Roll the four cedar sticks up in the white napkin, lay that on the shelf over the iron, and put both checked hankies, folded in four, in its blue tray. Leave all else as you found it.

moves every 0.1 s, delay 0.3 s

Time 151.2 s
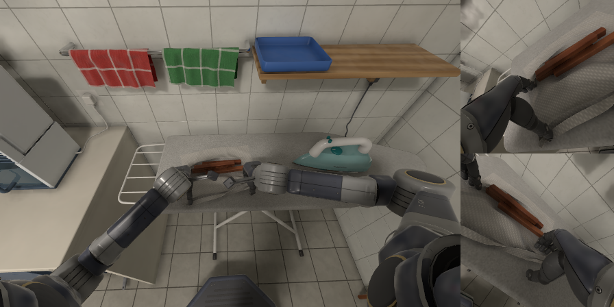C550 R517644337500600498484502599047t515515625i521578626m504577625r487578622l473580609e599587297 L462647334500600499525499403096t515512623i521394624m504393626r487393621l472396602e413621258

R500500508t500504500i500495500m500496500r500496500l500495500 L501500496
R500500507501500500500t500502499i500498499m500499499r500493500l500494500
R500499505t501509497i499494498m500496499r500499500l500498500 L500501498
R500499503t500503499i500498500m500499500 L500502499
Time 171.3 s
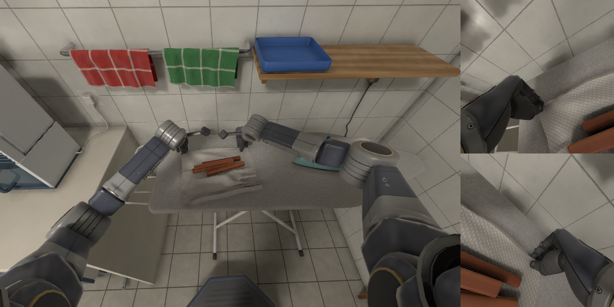C550 R511648385500600499482501598000t514534625i521550625m504548626r487548622l472549609e578583313 L453640375498600505527505404000t513460625i521451625m503452625r487453622l472451609e414607285

Ri497485493m501494496
Rt504530486
R501503499
R501503498
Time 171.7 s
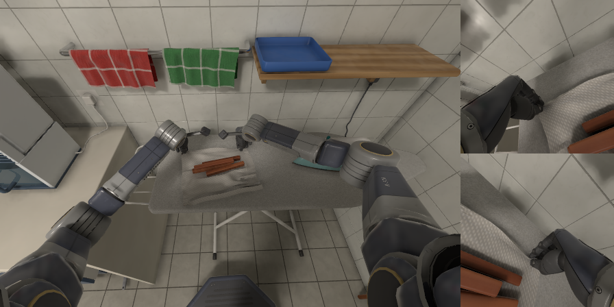C550 R511648385500600499482501598000t515538625i523549625m504547625r488547622l472548609e578583313 L453640375498600505527505404000t513460625i521451625m503452625r487453622l472451609e414607285

hold
hold
R501503497
hold
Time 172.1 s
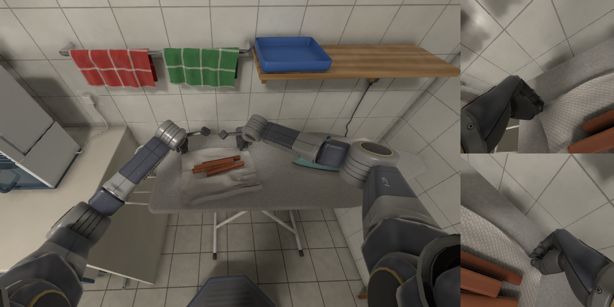C550 R511648385500600499482501598000t515538625i522550625m505548625r488547622l472548609e578583312 L453640375498600505527505404000t513460625i521451625m503452625r487453622l472451609e414607284

R501503497
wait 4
R501503497
hold
hold
R501498496501500500500 L500499499501500500500
R501493495502500500500 L501498498
R501489496502499500500 L501497497501500500500
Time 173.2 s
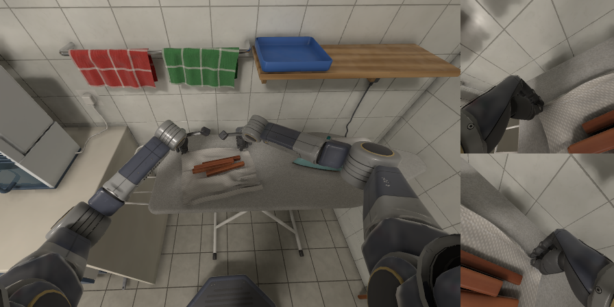C550 R511648385500600500482500598000t515539624i522550626m505548625r488547622l472548609e579583312 L453640374498600505527505404000t513460625i521451625m503452625r487453622l472451609e414607284

R501488496502499500500e504500498 L500497497502501500500e497498499
R501489495503500501500 L500497496
R501491495503500501500 L500497496501500501500
R501492495502499500500 L501497496501500501500
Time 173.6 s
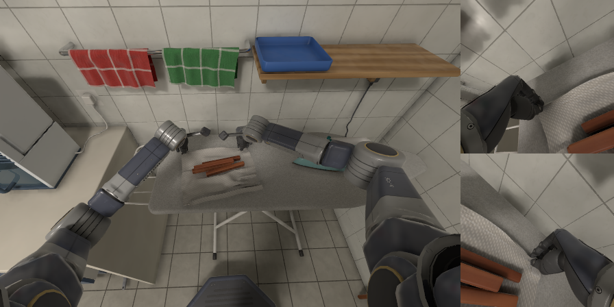C550 R511646383500600502481498598000t515539625i522550625m505548625r488547622l472548609e581582311 L453640374498600506527506404000t513460625i521451625m503452625r487453622l472451609e414607283

R501491494502499500500 L501497495501500500500
R502492493503499501500 L501496494502500500500
R502493492504499501500 L502496492504500501500
R502493491504500501500 L502496489504500501500
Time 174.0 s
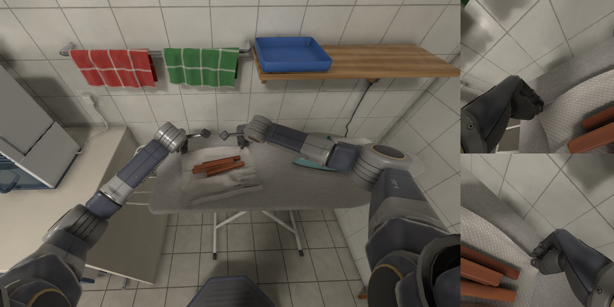C550 R512642382499600506481494598000t515539625i522550625m505548625r488547622l472548609e584582310 L453639373498600508526508404000t513460625i521451625m503452625r487453622l472451609e413608283

R502494490505500501500 L503496487504501501500
R502495488505499501500 L503495485504500501500
R502495487504499501500 L504494484504500501500
R503495487504500501500 L504495482504500501500
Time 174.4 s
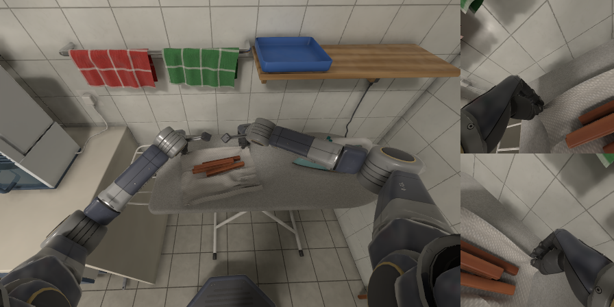C550 R512638379498599511480489597000t515539625i522550625m505548625r488547622l472548609e587582308 L454637370497599512526513404000t513460625i520451625m503452625r487453622l472451609e412610279

R503496487504500500500 L503495482503500501500e498505490
R501497491502499500500 L502497489
R500499497 L501499496
R500500500500500500500 L500500499500500500500
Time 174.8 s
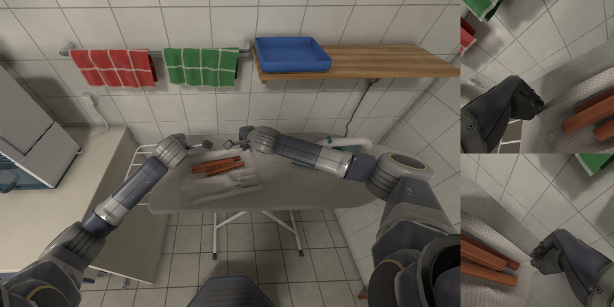C550 R513636374496598518479482596000t515539625i522550625m505548625r488547622l472548609e592584304 L455635363496598519525519405000t513460625i520451625m503452625r487453622l472451609e412614273

hold
hold
hold
R501500494502500501500 L501500493502500501500
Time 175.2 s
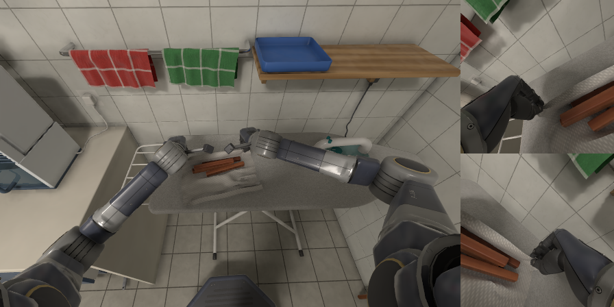C550 R514636373496598520479480596000t515539625i522550625m505548625r488547622l472548609e593585303 L456634361495598520525521405000t513460625i520452625m503452625r487453622l472451609e411614272

R502500490504500501500 L502502488504500501500
R502501489505499501500e507500495 L503503487505500501500
R501501489505499501500e507487501 L503502487505500501500
R500501491e503462514 L503503488504500501500
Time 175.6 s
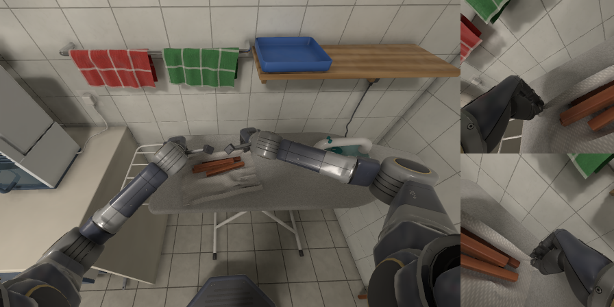C550 R514636372495598521479479595000t515539625i522550625m505548625r488547622l472548609e594586302 L456634360495598521525522406000t513460625i520452625m503452625r487453622l472451609e412615271

R501501495502500500500e496446522 L502503490504500501500
R502501498501500500500e495461515 L501502494
hold
R500499499 L500499498
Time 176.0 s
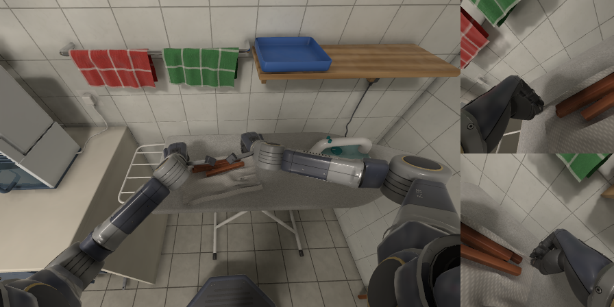C550 R514636368494596527478472594000t515539624i522550626m505548625r488547622l472548609e596579303 L457636355493596528524529407000t513460625i520452625m503452625r487453622l472451609e412619264

hold
hold
hold
hold
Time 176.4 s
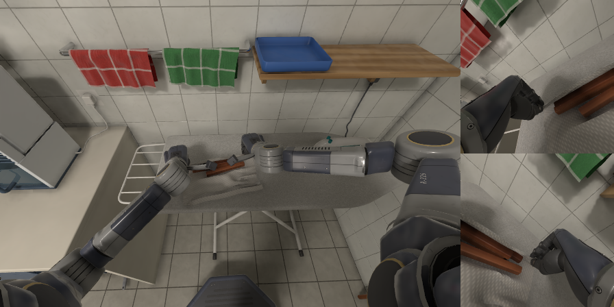C550 R515637368494596528478471593000t515539624i522550626m505548625r488547622l472548609e596569307 L458636353493595530524531408000t513460625i520452625m503452625r487453622l472451609e413620261

hold
hold
hold
hold
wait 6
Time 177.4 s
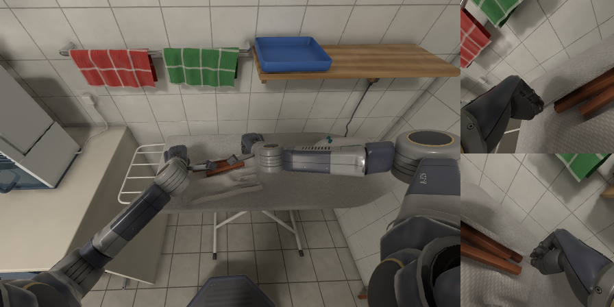C550 R515637368494596528478471593000t515539624i522550626m505548625r488547622l472548609e595569307 L458636353493595530524531408000t513460625i520452625m503452625r487453622l472451609e413620261

hold
hold
hold
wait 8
R501500496499500500500 L501500496501500501500
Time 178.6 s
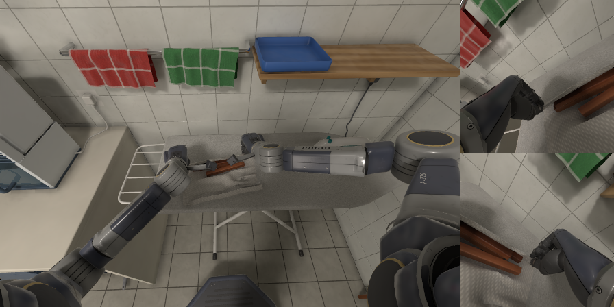C550 R515637368494596528478471593000t515539624i522550626m505548625r488547622l472548609e595569307 L458636353493595530524531408000t513460625i520452625m503452625r487453622l472451609e413620261

R502500493497500499500 L501501493
R503501492497500499500 L502502492
R502502492497499499500 L501502492501500500500
R502502493496499499500 L501503491
R502502493496500499500 L501504492
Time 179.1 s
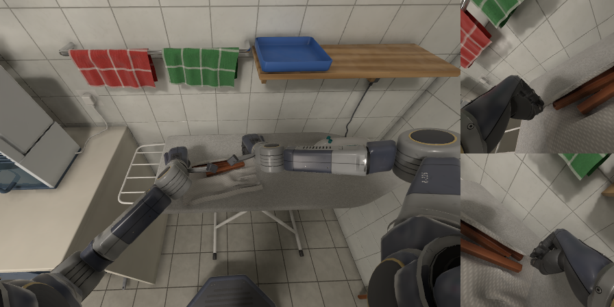C550 R515637366494597525478474594000t515539624i522550626m505548625r488547622l472548609e596568307 L458637352492595531524532408000t513460625i520452625m503452625r487453622l472451609e413621260

R502503493497500499500 L501504492501500501500
R501503493497500500500 L501504492
R501503493497500500500 L502505492
R502504493497500499500 L501505492
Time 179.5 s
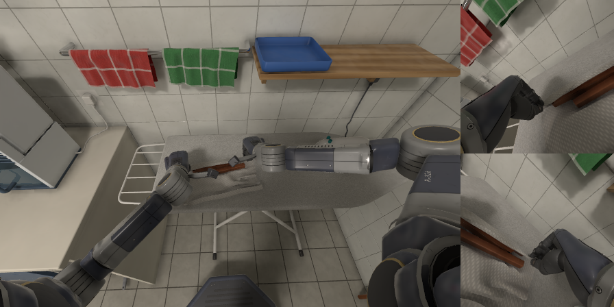C550 R516638363495598520477480595000t515539624i522550626m505548625r488547622l472548609e596566307 L459638349492595532524533408000t513460625i520452625m503452625r487453622l472451609e414623256

R502505493497500499500 L501505492501500500500e498500493
R501505493498500499500 L501505493
L500504495
R500501498499500500500
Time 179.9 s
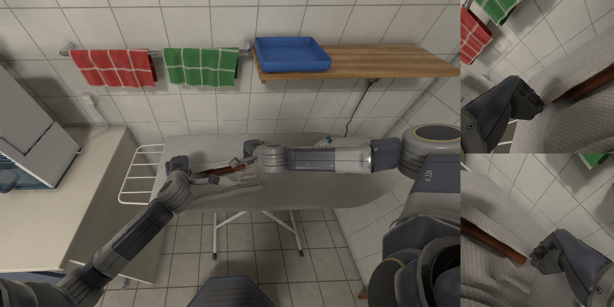C550 R517640360496599515477484596000t515539624i522550626m505548625r488547622l472548609e596565307 L459641346491594532523534409000t513460625i520452625m503452625r487453622l472451609e415624252

hold
hold
hold
hold
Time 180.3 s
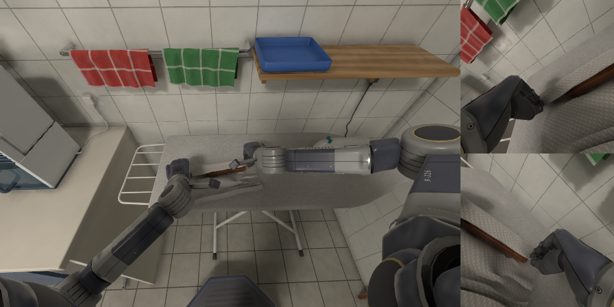C550 R517642359497599513477486596000t515539624i522550626m505548625r488547622l472548609e596565307 L460642344491594533523534409000t513460625i520452625m503452625r487453622l472451609e415624250

hold
L500499499
hold
hold
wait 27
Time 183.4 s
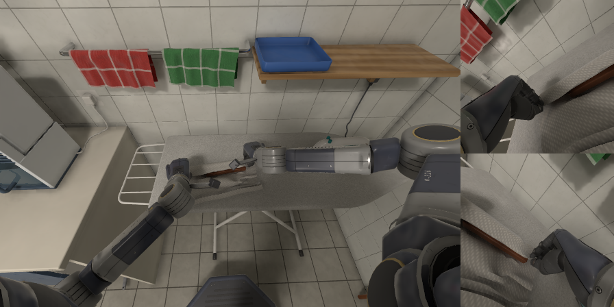C550 R517642359497599513477487596000t515539624i522550626m505548625r488547622l472548609e596565307 L460642344491594533523534409000t513460625i520452625m503452625r487453622l472451609e415624251

hold
hold
hold
hold
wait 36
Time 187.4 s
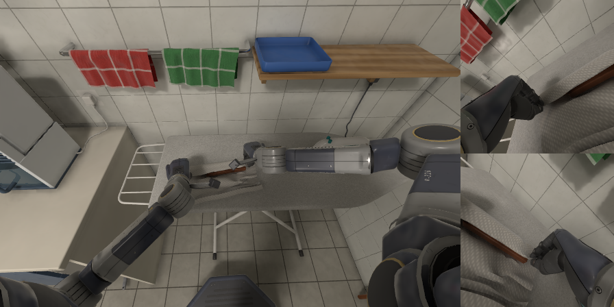C550 R517642359497599513477487596000t515539624i522550626m505548625r488547622l472548609e596565307 L460642344491594533523534409000t513460625i520452625m503452625r487453622l472451609e415624251

hold
hold
hold
hold
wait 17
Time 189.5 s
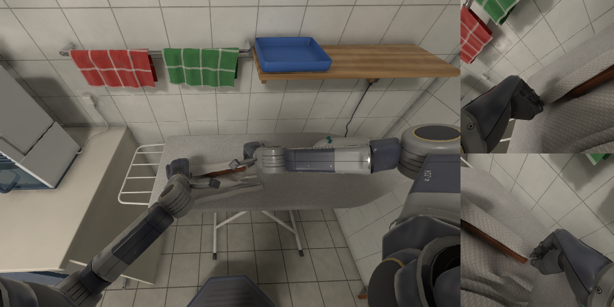C550 R517642359497599513477487596000t515539624i522550626m505548625r488547622l472548609e596565307 L460642344491594533523534409000t513460625i520452625m503452625r487453622l472451609e415624251

hold
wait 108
R500501498t503525489i498487494m500495497r500502500l500503501 L500501499499501500500t505474489i499512495m501505497r500498500l500498500
R500502498499500500500t502510495i499499498m499505499r500508500l499509501 L500503498498501499500t504490495i500500499m501495499r500491501l499491501
R501502498t500494499i499511500m500512500r500515500l499516501 L500503497497501499500t503507499i501487501m501485501r499485500l499485501
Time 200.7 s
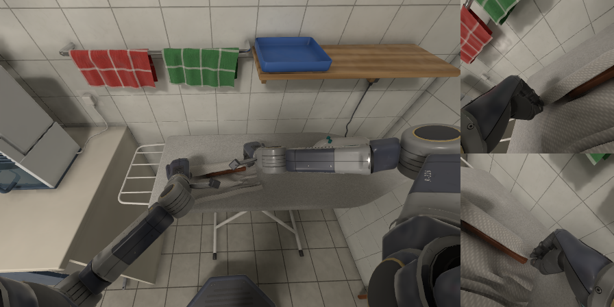C550 R517642359497599513477487596000t515539624i522550626m505548625r488547622l472548609e596565307 L460642344491594533523534409000t513460625i520452625m503452625r487453622l472451609e415624251

R501501497499500499500t500488500i499515501m500513500l500515500 L500502497497501499500t502513500i501484501m501485500r500489500l500485500
R500501497498500499500t501485502i498515500m500514502r500509500 L500501497497501500500t501515501i500485500m500488500r501492499l501490499
R500500497t500492501i499507500m500508501r500506500l501505499 L500501497497500500500t500508501i500491499m500495500r501494500l501494499
R500499497499500500500 L501500498498500499500i500497499
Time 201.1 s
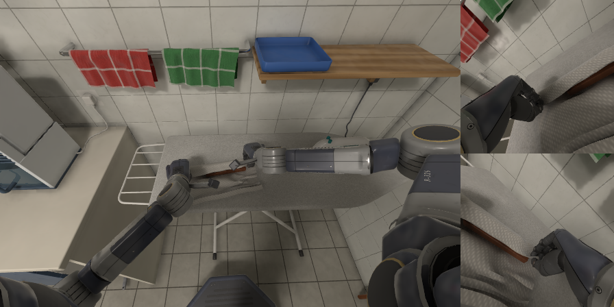C550 R518643358497599512477488597003t515538623i522556625m504556624r487558622l471560610e596565307 L460643344492595530522531407002t515461623i521446626m504442625r487442622l471440610e414624251

R501499497499501500500t500501500i500499500 L501500497498501499500
R500499497499501500500 L500499497498501500500
R500500497m500499500 L500499497498500500500
R500500497499500500500 L500499497498500499500
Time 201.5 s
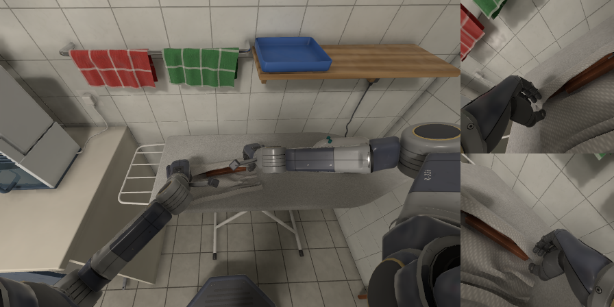C550 R518643357498600510477490597024t515527624i521567626m504566625r487566622l472568609e596565307 L460644343494596526522527406024t515473624i521434625m504434625r487434622l472432609e414624251

R500500496 L500500497498501499500
R500499496499501499500 L500500497498501500500
R501499497499501499500 L500499496498501500500
R500499498
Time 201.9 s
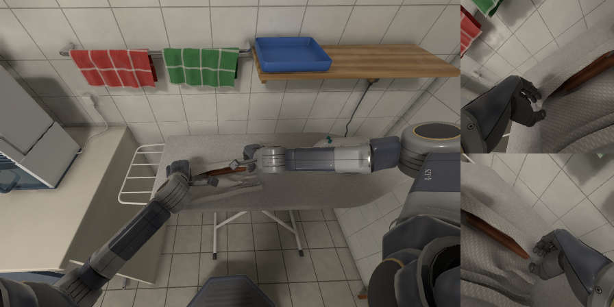C550 R518643356498600508478492597023t515528624i521566625m504566625r487566622l472568609e596564307 L460644342495597523521523405024t515472624i521434625m504434625r487434622l472432609e414624252

hold
hold
R501497495499500500500t500497500i500503500m500503500r500503500l500503500 L501497496499500499500t500503500i500497500m500497500r500497500l500497500
R502494492 L502494492497500499500
R502493490499501500500 L503494491497501500500r500497500
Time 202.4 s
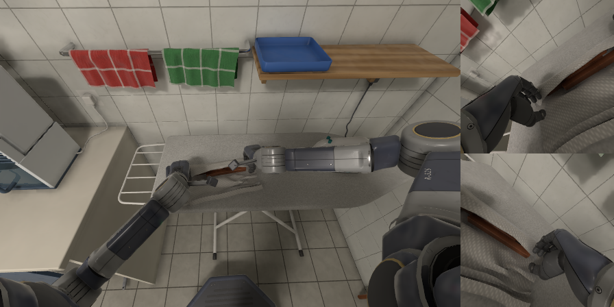C550 R518643355499600507479493597023t515528624i521566625m504566625r487566622l472568609e596564308 L460644341495598520520521404024t515472624i521434625m504434625r487434622l472432609e414623252

R502495490498501500500m500501500 L503495491497501500500
R502497490498501499500 L503496490497501499500
R501497490 L504498490497501499500
R501498489499501500500 L504499489497500499500
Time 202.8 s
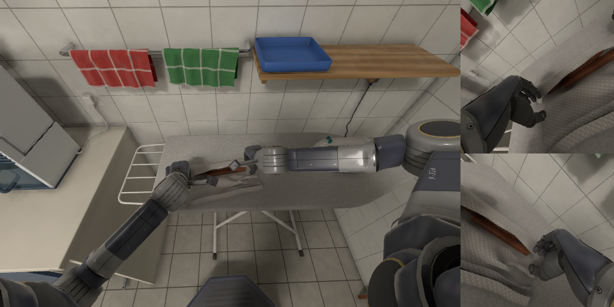C550 R519641353499600506479494598028t515525624i521569626m504568625r487569622l472571609e597562307 L461642339496598517520518404029t515475624i521431625m504431625r487431622l472429609e414623253

R502500488499501500500 L505499488497500499500
R502501486499501500500 L506500487497501500500
R501501485499501500500 L507501486496501500500
R501502485 L507502486496501499500e501500501
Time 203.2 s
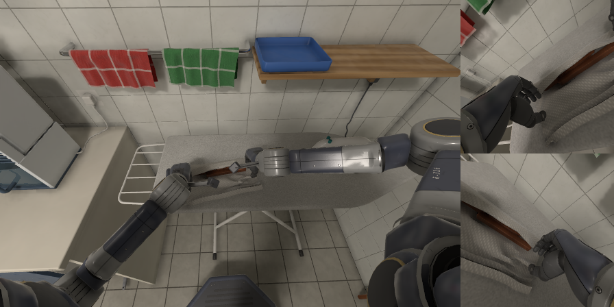C550 R519640348499600503481497598028t515525624i521569626m504569625r487569622l472571609e598561306 L463641334497599513519513403029t515475624i521431625m504431625r487430622l472429609e415624253

R501503486499501500500 L506502486497501499500
R501503487 L505502487497501500500
R501503489499501500500 L505503489496501500500
R501503491499501499500 L504503492496501499500
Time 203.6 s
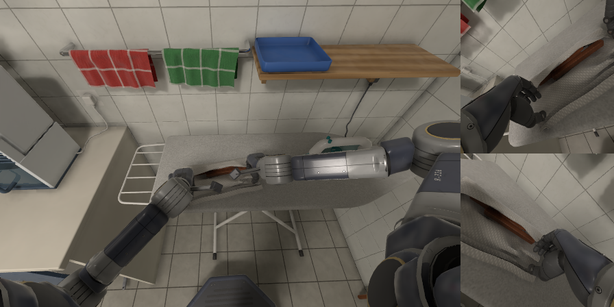C550 R520641343499600502482498598028t515525624i521569626m504569625r487569622l472571609e599562305 L466642329498600507518508402029t515475624i521431625m504431625r487430622l472429609e416624252

R500504494 L503503494497501499500
R499505496499500500500 L502505495
R500506498 L501507497
R500507498 L500507498
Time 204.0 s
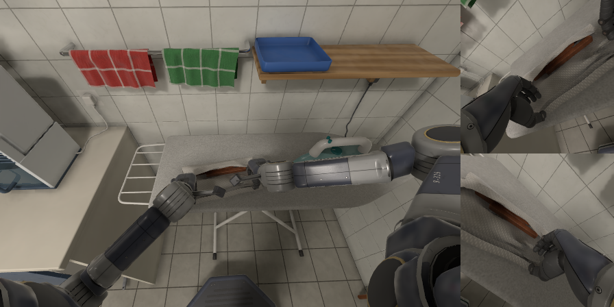C550 R521643338500600501484499599028t515525624i521569626m504569625r487569622l472571609e599564305 L468643324499600502516502401029t515475624i521431625m504431625r487430622l472429609e417625252

R500508498 L500507498
R500506499 L500507498
R500505499 L500505499
R499504499 L499504499
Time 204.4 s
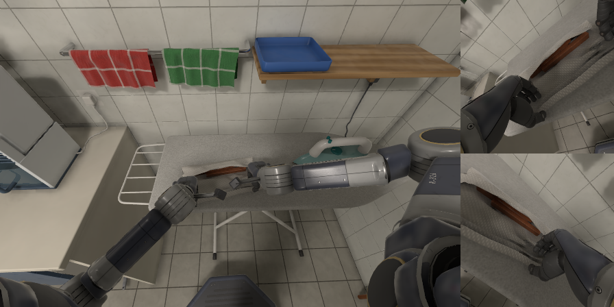C550 R521646337500600500484500599028t515525624i521569626m504569625r487569622l472571609e599566305 L469646323499600501516501401029t515475624i521431625m504431625r487430622l472429609e417625250

R500503500 L499503499
R500502499
hold
Ri501501500
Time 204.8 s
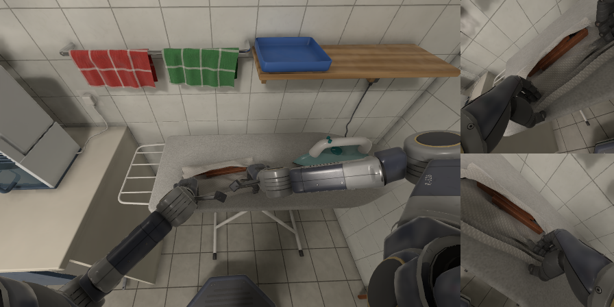C550 R521648337500600500484500599028t515525624i521568625m504569625r487569622l472571609e598567305 L469648323500600501516501401029t515475624i521431625m504431625r487430622l472429609e416625249

Rt500499500m500501500 Lt499500500
R500501499
R500497499 L500498499
R500493499 L500494499
R500490499 L500490499500500500500
R500490499 L500490499
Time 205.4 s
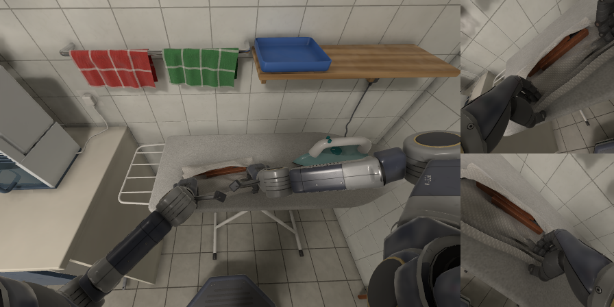C550 R521648337500600500484500599028t515525624i521568625m504569625r487569622l472571609e598568305 L469648323500600501516501401029t515475624i521431625m504431625r487430622l472429609e416625249

R500493499 L500494499
L500497499
hold
hold
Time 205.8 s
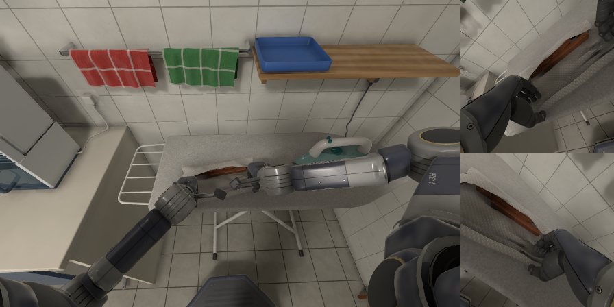C550 R521645337500600500484500599030t515525624i522569625m504569625r487569622l472571609e599565305 L469645323500600500516500401029t515475624i521431625m504431625r487430622l472429609e418625250

hold
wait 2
R500500496t500505500i499496500m500495500r500495500l500495500 L500500497500499500500t500495500i500504500m500505500r500505500l500505500
R500500494500499500500e501504498 L500500496
R500499495500498500500t500505500i500495500m500495500r500495500l500495500 L500500496500499500500t500495500i500504500m500505500r500505500l501505500
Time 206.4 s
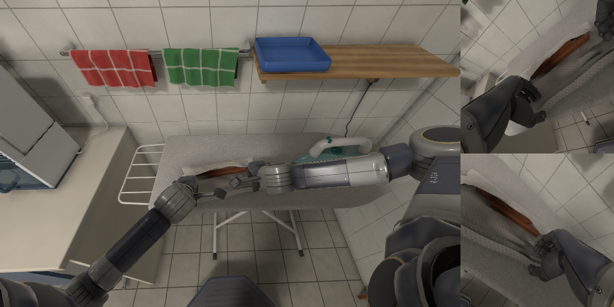C550 R521644337500600500484500599030t515525624i522569625m504569625r487569622l472571609e599564305 L469644323500600500516501401029t515475624i521431625m504431625r487430622l472429609e418625250

R500499496t500501500i500499500m499500500r500497500 L501500496500498500500t500499500m500501500r500503500
R500500496501499500500t500507498i500496499m500498499 Lt501494498i500503499m500502499
R500501497501498500500t500502500i500498500m500498500 L500501498500499500500t500499500i500502500m500501500
R500502498500499500500t500507498i500496499m500498499 L500502498t501494498i500503499m500502499
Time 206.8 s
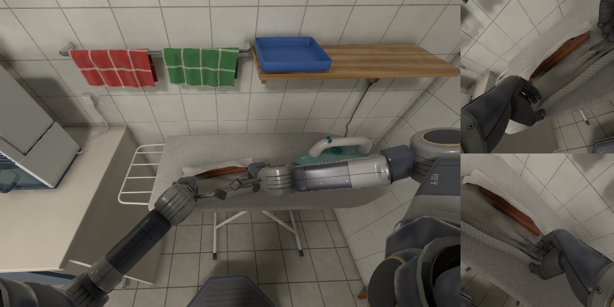C550 R521644336500600499482501598020t515529624i521565625m504564625r487564622l472566609e600565304 L469644322500600500517500402020t515470624i521435625m504436625r487435622l472434609e418626250

R500503499t501515495i500492498m500496499 L500504498t501487496i500506499m500504499
R500505499t500501500i500499500m500499500 L500505499t500502501i500500501m500500501
R500506499t501505499i500498500m500498500 L499506499t500499500i500500501m500501500
R500505499t499490503i500505501m500502501 L499505499t499509503i500497501m500498501
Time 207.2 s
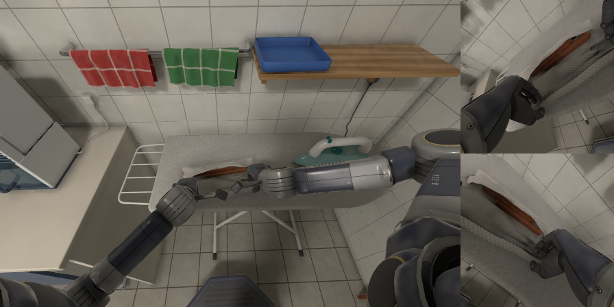C550 R521645335500600500480500598014t515534624i521562625m504562625r487562622l472565609e600565304 L469645321500600500519500402015t515467624i521438625m504437625r487437622l473435609e419626250

R500504499i500503501 L499504499m500499500
R500503499t499492502 L500503499
R500502499 L500502499
L500502499
